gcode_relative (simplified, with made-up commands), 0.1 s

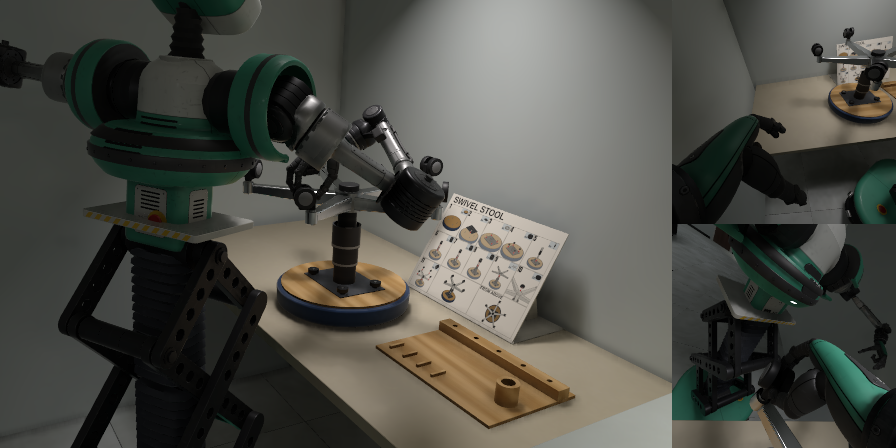R 272 -148 367, -27 17 -95, -61 73 30, 35, tips 20 26 123, 23 69 124, 7 81 126, -10 43 56, -22 41 51. L 372 521 375, -15 -46 -88, -95 30 1, 93, tips 15 7 124, 24 -101 125, 6 -101 125, -10 -40 66, -21 -39 59. Base. Camera -1068 -913 761, 85 44 -29, 47 -88 5

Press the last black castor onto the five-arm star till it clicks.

T1 G91 G1 X0.2 Y0.0 Z0.8 A0.0 B0.0 C0.0 S19.6
T1 M100 (middle) 0.0 0.9 0.4
T2 G91 G1 X0.0 Y0.0 Z0.0 A0.0 B0.0 C0.0 S93.1
